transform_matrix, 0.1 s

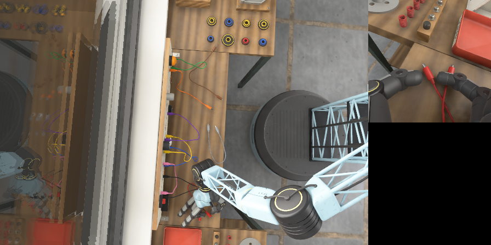R 663 415 9, -13 76 -64, 96 26 12, 23, tips 0 -24 156, 30 125 157, 0 23 160, -30 126 156. Base. Camera 792 120 1467, 0 -9 -100, -100 -3 1
matrix: -0.258 0.958 -0.128 0.663 0.595 0.262 0.760 0.415 0.761 0.120 -0.637 0.009; gripper: 0.023; thumb: 0.000 -0.024 0.156; index: 0.030 0.125 0.157; middle: 0.000 0.023 0.160; ring: -0.030 0.126 0.156
base: 0.000 0.000 0.000

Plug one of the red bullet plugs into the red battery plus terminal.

matrix: -0.252 0.959 -0.129 0.663 0.597 0.259 0.759 0.415 0.762 0.114 -0.638 0.005; gripper: 0.015; thumb: 0.000 -0.020 0.157; index: 0.030 0.125 0.156; middle: 0.000 0.018 0.160; ring: -0.030 0.125 0.157
